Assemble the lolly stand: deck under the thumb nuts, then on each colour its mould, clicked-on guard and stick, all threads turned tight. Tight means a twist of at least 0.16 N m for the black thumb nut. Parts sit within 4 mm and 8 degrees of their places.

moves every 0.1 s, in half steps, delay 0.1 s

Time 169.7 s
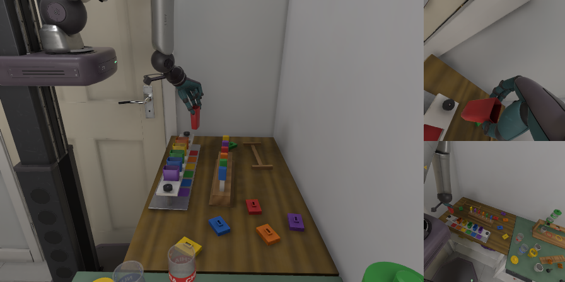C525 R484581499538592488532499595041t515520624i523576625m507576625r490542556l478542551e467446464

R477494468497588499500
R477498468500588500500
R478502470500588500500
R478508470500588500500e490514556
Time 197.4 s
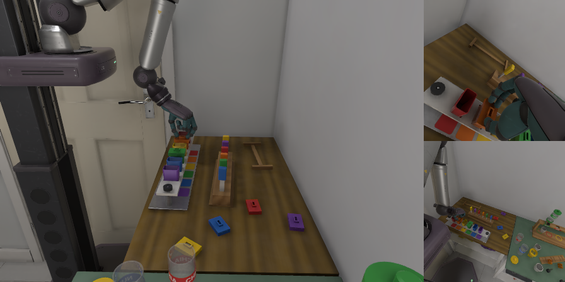C525 R475596473500600500600500494026t515526623i524568625m507567624r490540565l479539558e474462478

R537444458r500500501l500500501
R564446428t500498500i500502500
R589458403
R598472393497502499500
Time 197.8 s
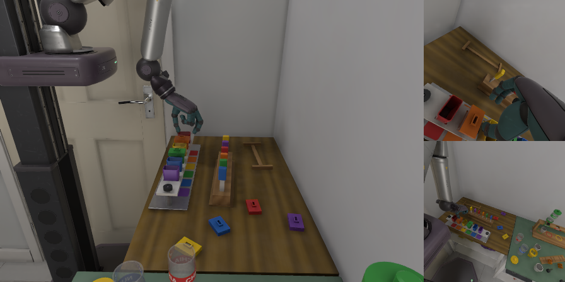C525 R483588464500600500600500494043t515518624i524576626m507576625r490540566l479539560e468449467

R603484389494502500500
R603492389491502499500
R603498389487504501500
R602504392486504501500
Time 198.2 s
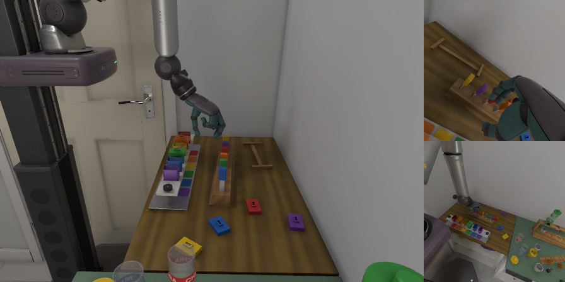C525 R499585447499600497600500493043t515518624i524576626m507576625r490540566l479539560e467446456

R602508393486504501500
R602514393485504500500
R602520393483506500500
R602524393483506500500
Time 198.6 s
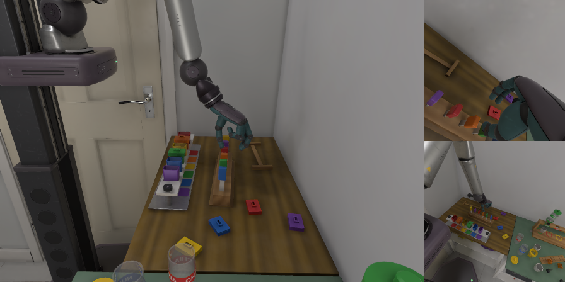C525 R520587425498599487599501490043t515518624i524576626m507576625r490540566l479539560e471453447

R601530396485504500500
R599536397487504501500
R596548398489502500500
R593558403493502498500
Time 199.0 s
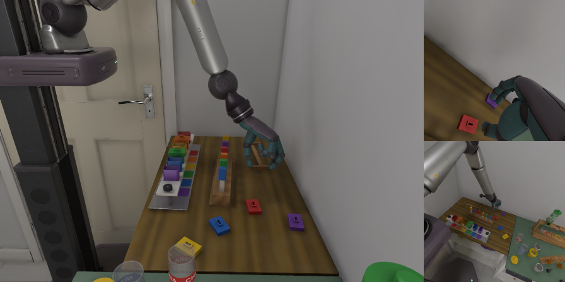C525 R537592408497598479599501487043t515518624i524576626m507576625r490540566l479539560e475463442

R584576413
R572586425
R547584449
R525570471499500498500
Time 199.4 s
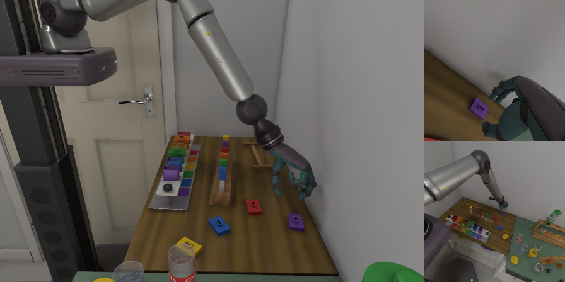C525 R553604391496597476599501486043t515518624i524576626m507576625r490540566l479539560e478483428

R508542493
hold
R499504503
hold
